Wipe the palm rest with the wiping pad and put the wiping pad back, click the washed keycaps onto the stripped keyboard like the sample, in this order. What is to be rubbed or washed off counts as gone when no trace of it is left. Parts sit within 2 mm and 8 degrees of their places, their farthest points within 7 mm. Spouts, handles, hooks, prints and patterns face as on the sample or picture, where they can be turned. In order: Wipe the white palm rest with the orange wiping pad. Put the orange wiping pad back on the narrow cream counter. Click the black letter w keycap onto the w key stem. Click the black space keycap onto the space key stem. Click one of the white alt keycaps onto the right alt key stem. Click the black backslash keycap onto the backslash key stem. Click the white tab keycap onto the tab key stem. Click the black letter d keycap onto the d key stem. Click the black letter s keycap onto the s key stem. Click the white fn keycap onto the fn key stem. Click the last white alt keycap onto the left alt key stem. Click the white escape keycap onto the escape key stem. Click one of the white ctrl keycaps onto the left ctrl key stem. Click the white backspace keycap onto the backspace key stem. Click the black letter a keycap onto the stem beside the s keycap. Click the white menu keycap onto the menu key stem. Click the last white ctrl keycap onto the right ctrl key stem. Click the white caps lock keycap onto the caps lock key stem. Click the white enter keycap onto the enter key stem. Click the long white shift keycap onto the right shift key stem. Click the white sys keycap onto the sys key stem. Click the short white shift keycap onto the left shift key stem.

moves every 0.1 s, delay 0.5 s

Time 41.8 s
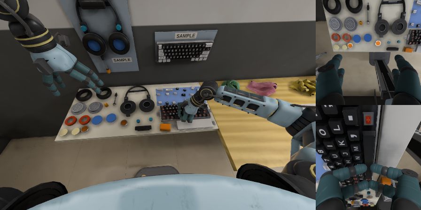C555 R532631325464593497508500400005t519490609i519511610m481507608r481493608e613569280 L434564315500600500600500508111t519566631i519434631m481434631r481566631e382530262

R499493499t500498501
R499493499t500499500m500501500
R500495499t500505500i500494499m500496501r500504501
hold
Rt500505500r500504501
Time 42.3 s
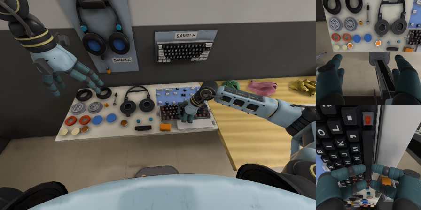C555 R532631325464593497508500400010t519487609i519513610m481511608r481490608e613569281 L434564315500600500600500508111t519566631i519434631m481434631r481566631e382530262

R500499499t500505500i500495500m500496500r500505500
R500500499t500501499i500499499m500498499r500502499
R500502499t500503498i500496498m500496497r500504497
R500505499i500497498m500497498r500503498
R500508499t500502499
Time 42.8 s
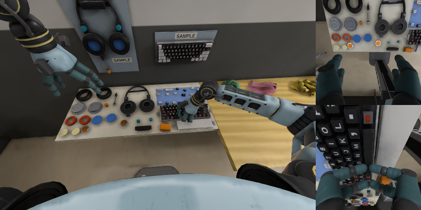C555 R532629325464593497508500400001t519491609i519508609m481508609r481492609e613568281 L434564315500600500600500508111t519566631i519434631m481434631r481566631e382530262

R500511499
R500512499
R500514499t500502499i500496498m500495497r500504497
R501514499
Ri500497500
hold
